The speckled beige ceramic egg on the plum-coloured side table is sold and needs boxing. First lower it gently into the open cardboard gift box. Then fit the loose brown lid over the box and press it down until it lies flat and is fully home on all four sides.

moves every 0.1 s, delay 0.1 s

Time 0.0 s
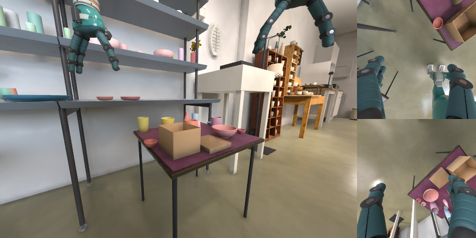C510 R569465332500600500402500521126t500425646i512574647m488574647e613430277 L435475345500600500598500478126t500575645i512426647m488426647e383442298

hold
Lt500502499i500498499m500498499
Lt500510494i500490495m500490495
Lt500519488i500480489m500480489
Lt500523483i500476484m500476484
Lt500518485i500481486m500481486
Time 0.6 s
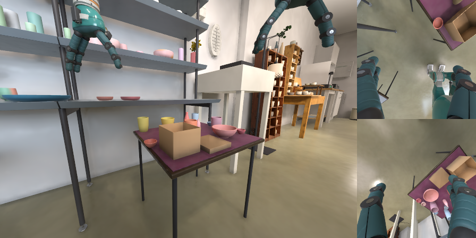C510 R569465332500600500402500521126t500425646i512574647m488574647e613430277 L435475345500600500598500478126t500592635i512409637m488409637e383442298

hold
Lt500504496i500495496m500495496
hold
Lt500499501i500501501m500501501
L506502505t500491508i500511507m500511507
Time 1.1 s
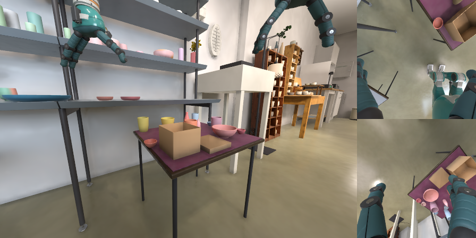C510 R569465332500600500402500521126t500425646i512574647m488574647e613430277 L435475345500600500598500478126t500602626i512398629m488398629e383442298

L516504512500501500500t500488510i500513508m500513508
L527507520t500488510i500512508m500512508
L535510527500502500500t500487510i500510507m500510507
L540511531500502500500t500488509i500513509m500513509
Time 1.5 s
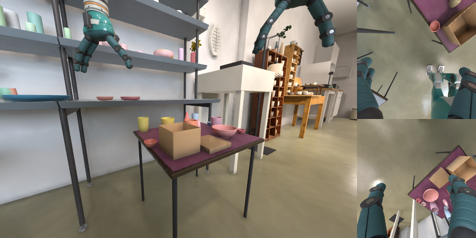C510 R569465332500600500402500521126t500425646i512574647m488574647e613430277 L445477353500600500597500476126t500588638i512412638m488412638e391440306

L541511531500502500500t500486508i500514508m500514508
L541511531501502500500t500486505i500514506m500514506
L541511531501502500500t500488502i500514503m500514503
L541511531501502500500t500494500i500510501m500510501
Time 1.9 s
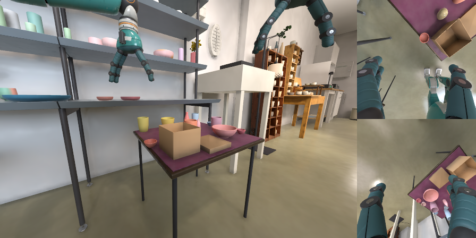C510 R569465332500600500402500521126t500425646i512574647m488574647e613430277 L463482367500600500596500473124t500571646i512429647m488429647e408440319

L540511531500502500500t500499500i500512500m500512500
L540511531501503499500t500499500i500511500m500511500
L540511531t500494500i500511500m500511500
L536512528501502500500t500490500i500511500m500511500e550504513
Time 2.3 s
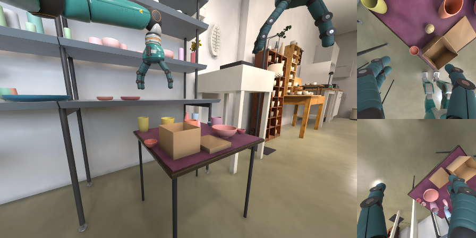C510 R569465332500600500402500521126t500425646i512574647m488574647e613430277 L478486379500600500596500470109t500568646i512442647m488442647e429442328

L532513524500502500500t500489500i500511500m500511500
L528519522501502500500t500490500i500511500m500511500
L525530520t500491500i500504500m500504500
L517534514501501500500t500491500i500505500m500505500
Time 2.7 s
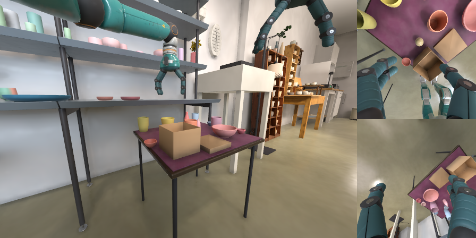C510 R569465332500600500402500521126t500425646i512574647m488574647e613430277 L492493389500600500595500468084t500556646i512455647m488455647e448447332

L507530506t500491500i500504500m500504500
L501520501t500490500
L500511499t500498500i500503500m500503500
L500505500t500491499i500510499m500510499
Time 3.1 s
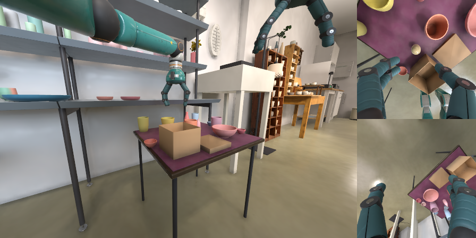C510 R569465332500600500402500521126t500425646i512574647m488574647e613430277 L495504392500600500594500467069t500545646i512458647m488458647e449452333

L499502500t500500499i500501500m500501500
Lt500491499i500505499m500505499
Lt500501500i500496500m500496500
Lt500499500i500499500m500499500
